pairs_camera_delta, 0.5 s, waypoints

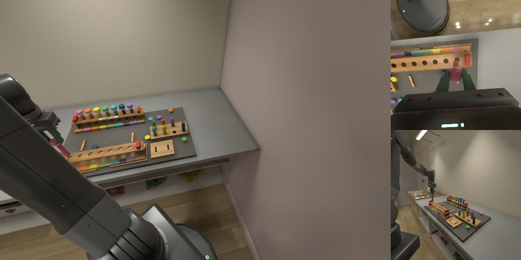R -542 42 615, 0 70 72, -97 17 -16, 28. Base. Camera 654, 0 -70 -71

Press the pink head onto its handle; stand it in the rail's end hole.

position x=-3 y=+2 z=+0 rotation rx=-0.1 ry=-0.2 rz=+0.2 grip=-10 | base forward=+0 left=+0 turn_left=+0.0
